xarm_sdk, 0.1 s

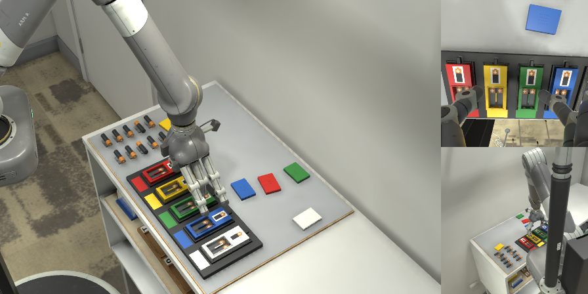R 513 -83 86, 1 -2 -100, 28 -96 2, 97, tips 0 -67 176, 30 121 160, 0 53 178, -30 125 157. Base. Camera 299 -1163 1248, 19 70 -69, 96 -29 -2
arm.set_servo_cartesian([512.7, -83.2, 86.1, 178.6, -0.1, 16.6])
arm.set_gripper_position(541)
arm.move_thumb(0.0, -67.4, 176.2)
arm.move_index(30.3, 121.0, 160.3)
arm.move_middle(0.0, 52.8, 178.1)
arm.move_ring(-30.3, 125.0, 156.6)
base.move(0.0, 0.0, 0.0)

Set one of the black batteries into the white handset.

arm.set_servo_cartesian([502.3, -32.9, 86.0, 178.5, 0.2, 16.6])
arm.set_gripper_position(439)
arm.move_thumb(0.0, -58.3, 176.2)
arm.move_index(30.3, 124.5, 156.5)
arm.move_middle(0.0, 40.8, 178.1)
arm.move_ring(-30.3, 124.4, 156.8)
